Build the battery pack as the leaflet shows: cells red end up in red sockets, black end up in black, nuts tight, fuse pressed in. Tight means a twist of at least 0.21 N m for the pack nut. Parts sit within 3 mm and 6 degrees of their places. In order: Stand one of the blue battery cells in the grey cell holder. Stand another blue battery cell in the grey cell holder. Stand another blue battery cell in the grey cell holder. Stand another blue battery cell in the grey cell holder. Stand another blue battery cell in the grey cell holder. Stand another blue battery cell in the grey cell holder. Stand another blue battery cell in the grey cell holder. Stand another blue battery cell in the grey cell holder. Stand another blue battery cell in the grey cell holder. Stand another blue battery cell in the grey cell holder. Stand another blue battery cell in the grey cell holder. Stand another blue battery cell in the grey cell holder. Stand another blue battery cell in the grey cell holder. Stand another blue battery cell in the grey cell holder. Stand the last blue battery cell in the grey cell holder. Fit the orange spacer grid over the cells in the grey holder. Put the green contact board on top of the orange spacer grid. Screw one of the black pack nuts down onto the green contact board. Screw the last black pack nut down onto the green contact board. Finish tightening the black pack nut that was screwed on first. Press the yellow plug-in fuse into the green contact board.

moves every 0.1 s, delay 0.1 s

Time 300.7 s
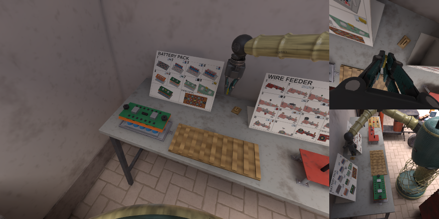C543 R577617418501600500597499474008e633528317

R438500487500476501500
R438500487500476501500
R439500488499476500500
R439500488499476500500
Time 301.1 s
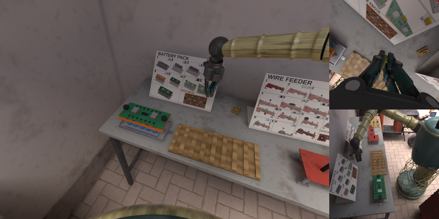C543 R550617412501600500599499511008e624527323

R439500488500476501500
R439500487500476501500
R439500487500476501500
R439500487500476500500
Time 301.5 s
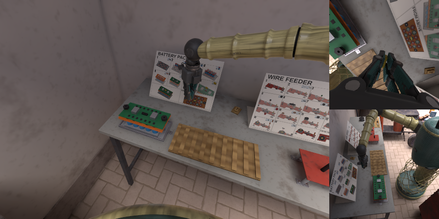C543 R524617407500600500589500546008e611527331

R439500487500476500500
R439500487500476501500
R439501487499476501500
R440503488499477500500
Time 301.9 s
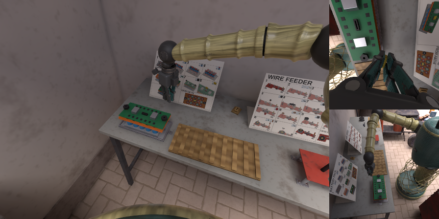C543 R497617401500600500566500575008e594529339

R443512488500478500500
R448519489501480501500
R462516492500485501500
R477506495500490500500
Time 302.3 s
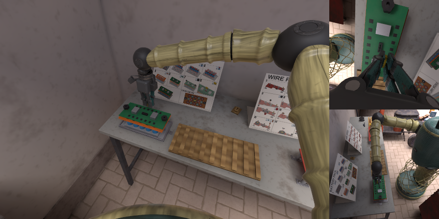C543 R475623397500600500542500591008e579534345

R489502497
R496504498
R499506500500499501500
R500507500
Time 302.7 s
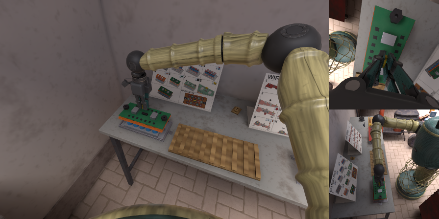C543 R472624396500600500538500593008e576535346

R500505500500500500500
R501503500
hold
hold
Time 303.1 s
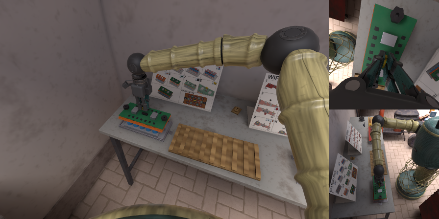C543 R472626396500600500537500593008e576536346

R500500500
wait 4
R500500499
hold
hold
hold
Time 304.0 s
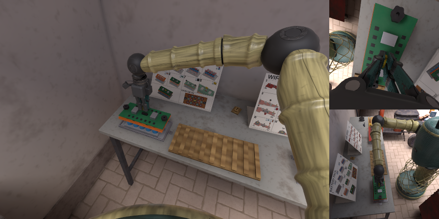C543 R472627396500600500537500593008e576536346

R500501499
R500503498500501500500
R500504497
R500503498
R500503499
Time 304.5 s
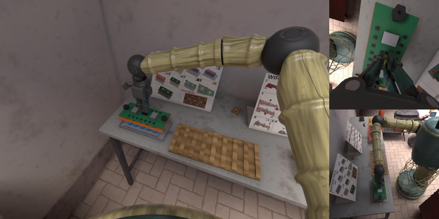C543 R472628395500600500538500592008e576536346

R500504500499500499500
R500505500
R500505500500500500500
R500506500
